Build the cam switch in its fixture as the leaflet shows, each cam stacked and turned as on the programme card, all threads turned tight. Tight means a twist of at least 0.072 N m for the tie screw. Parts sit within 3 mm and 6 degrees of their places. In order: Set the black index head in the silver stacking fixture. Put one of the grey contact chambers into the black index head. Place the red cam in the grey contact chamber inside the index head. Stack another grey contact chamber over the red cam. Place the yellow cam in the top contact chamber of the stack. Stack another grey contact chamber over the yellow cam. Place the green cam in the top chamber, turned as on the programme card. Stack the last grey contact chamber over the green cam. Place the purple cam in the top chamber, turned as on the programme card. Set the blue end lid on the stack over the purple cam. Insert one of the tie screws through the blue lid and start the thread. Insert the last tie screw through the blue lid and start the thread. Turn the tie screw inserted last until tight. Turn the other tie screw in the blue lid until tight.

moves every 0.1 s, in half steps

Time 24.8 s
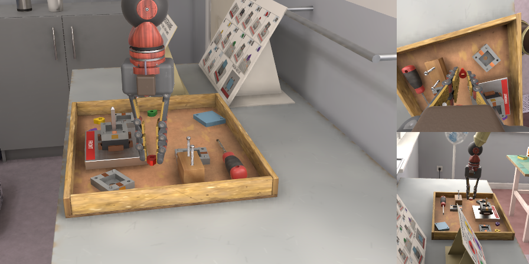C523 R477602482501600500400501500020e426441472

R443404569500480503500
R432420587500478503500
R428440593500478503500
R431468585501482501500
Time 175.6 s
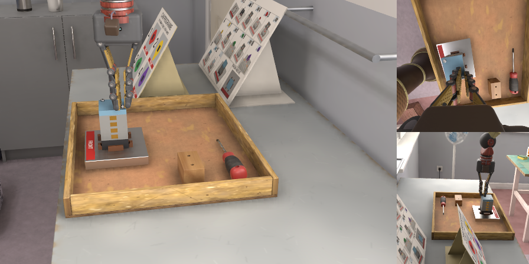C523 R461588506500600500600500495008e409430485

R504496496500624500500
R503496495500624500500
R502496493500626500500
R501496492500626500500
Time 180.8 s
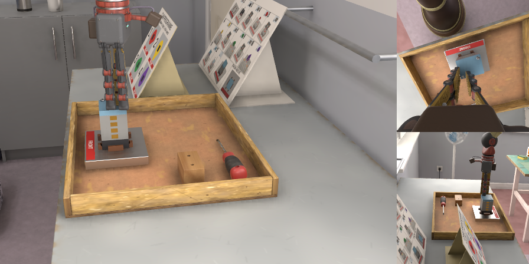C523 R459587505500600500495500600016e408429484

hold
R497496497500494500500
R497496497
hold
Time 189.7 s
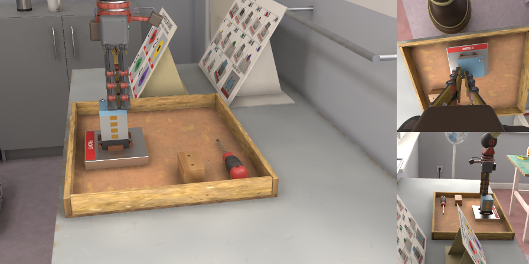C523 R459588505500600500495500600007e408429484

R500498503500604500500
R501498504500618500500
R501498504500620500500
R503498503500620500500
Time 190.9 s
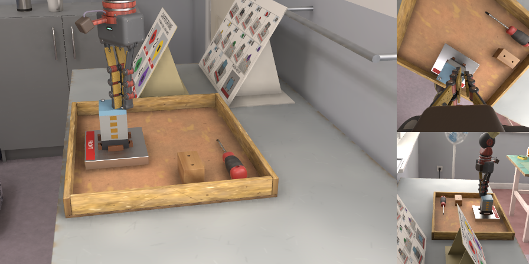C523 R462588506500600500563500423007e409430485

R502498493500620500500
R499498493500620500500
R498498491500620500500
R496498493500620500500
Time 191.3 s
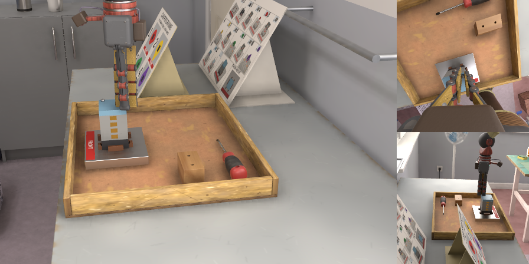C523 R463588504500600500485500401007e410430484

R496498493500620500500
R495498494500620500500
R493498495500620500500
R493498495500620500500
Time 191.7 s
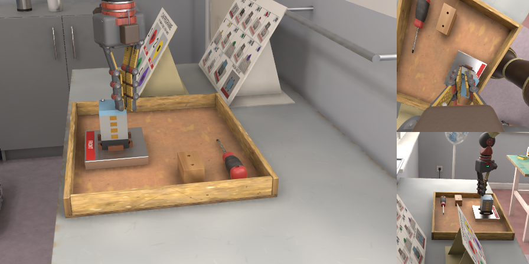C523 R462588503500600500416500446007e410430483

R492498497500620500500
R492498497500620500500
R493498498500594500500
R496498498500550500500
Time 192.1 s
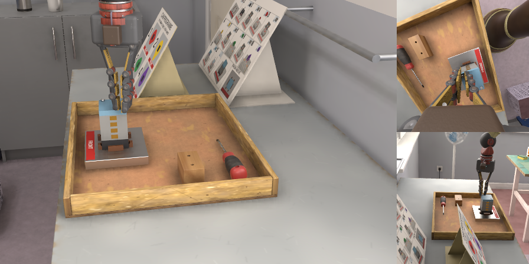C523 R461588503500600500401500515008e409429483

R497498497500516500500
hold
hold
R499498499500498500510
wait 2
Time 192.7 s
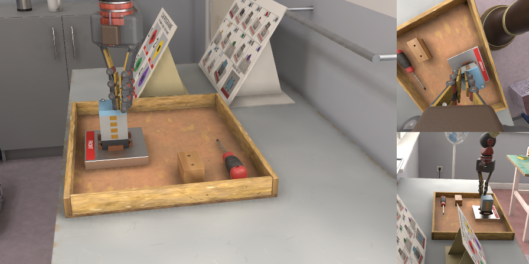C523 R461588503500600500402500517007e409429483

hold
hold
hold
hold
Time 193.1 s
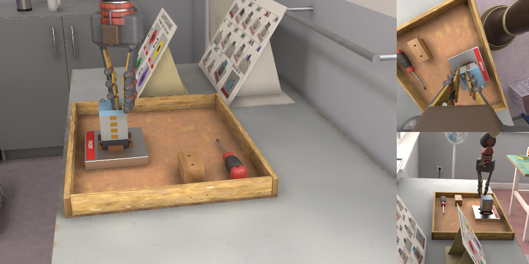C523 R461588503500600500402500517017e409429483

hold
R497498497
R497496497
R497494497
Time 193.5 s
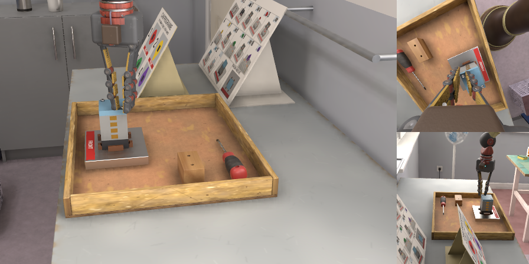C523 R461587503500600500401500517017e409429483

hold
hold
hold
R499480499500500500540
R499462499500500500540
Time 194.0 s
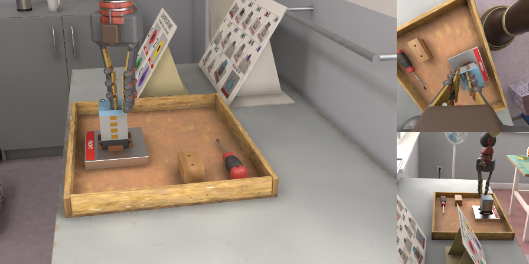C523 R461586503500600500401500517018e408428483

R499434499501500499540
R496414498500500500540
R499402499500500500540
R499404499500500500540
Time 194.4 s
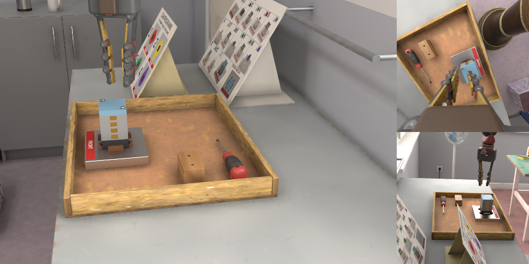C523 R461571503501600500401501517028e400419480

R499426499500500500540
R499448499499500501540
R499474499500500503535
hold
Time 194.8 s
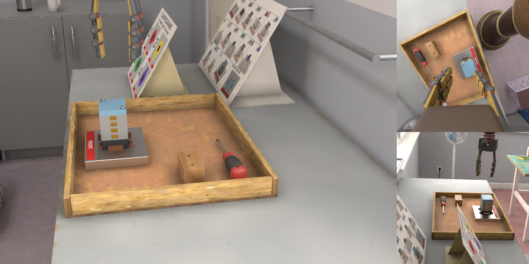C523 R460560503500600500401500517063e394414477

hold
R497496497
hold
hold
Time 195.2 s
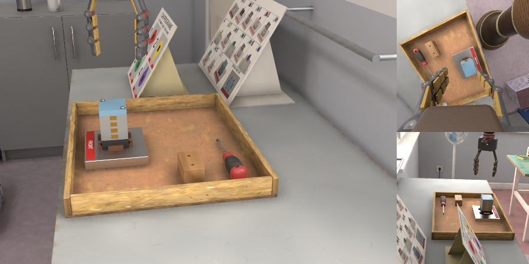C523 R461560503500600500401500517080e394413477

hold
hold
hold
hold
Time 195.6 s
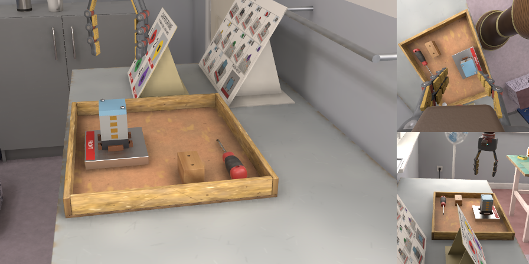C523 R461560503500600500401500517080e394413477

hold
hold
hold
hold
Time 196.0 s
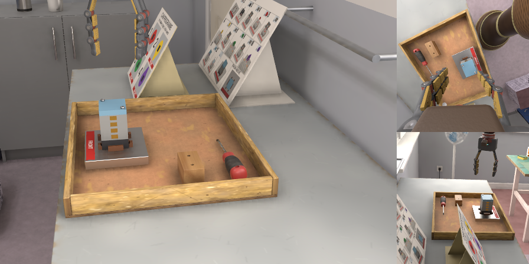C523 R461560503500600500401500517080e394413477

done
